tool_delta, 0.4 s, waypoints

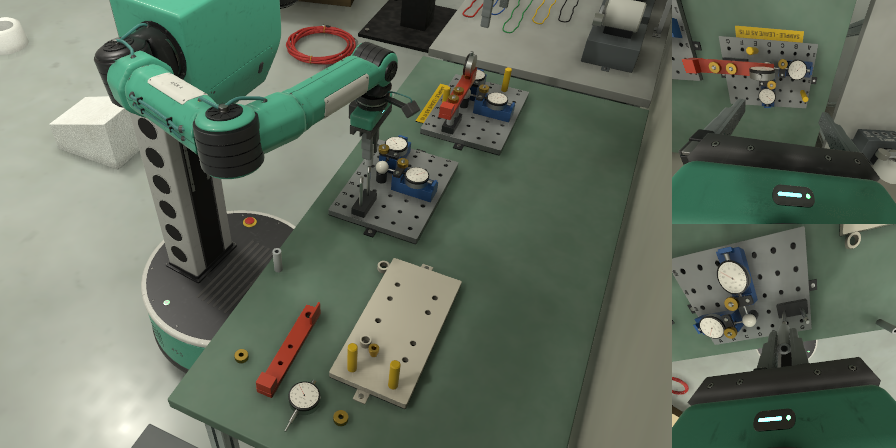R 70 863 1088, 0 100 0, -44 0 -90, 17. L 392 755 1498, 0 100 0, 53 0 85, 110. Base. Camera 1028, 0 71 71, 100 0 0

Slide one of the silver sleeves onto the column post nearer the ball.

R501500509500500500491 L500500500 B500500500
